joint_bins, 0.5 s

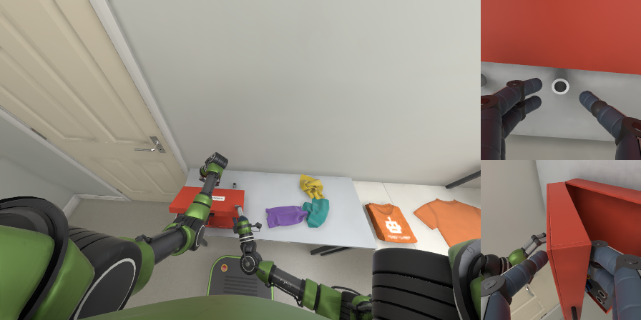R joints -69 -24 100 -109 -56 -56, 367 48 147, 77 36 -53, -56 -1 -83, 28, tips 0 -23 146, 12 22 147, -12 23 147. L joints -8 15 75 -39 -96 -84, 554 222 73, -1 -1 -100, 0 100 -1, 43, tips 0 30 146, 12 -30 147, -12 -30 147. Torso joints 744. Base. Camera 106 6 941, 59 5 -81, 8 -100 0

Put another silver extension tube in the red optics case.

128 128 128 128 128 128 54 128 128 128 128 128 128 128 127 128 128 128 125 128 130 130 86 128 128 128 128 128 128 128 128 128 128 128 128 128
